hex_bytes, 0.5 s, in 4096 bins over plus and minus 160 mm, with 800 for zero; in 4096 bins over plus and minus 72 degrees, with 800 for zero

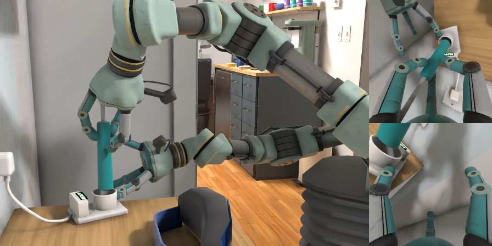R -173 285 866, -93 15 -34, -37 -29 88, 142, tips 0 -83 146, 71 41 147, -71 41 147. L -150 171 754, -33 85 41, 53 53 -66, 29, tips 0 32 147, 16 -5 146, -17 -6 147. Camera 330, 0 20 98, 100 0 0

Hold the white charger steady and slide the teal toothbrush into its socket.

7FF8027FF80080080000080080E8008008008008008008007EA8328B5800800800E60800800800800800800800800800
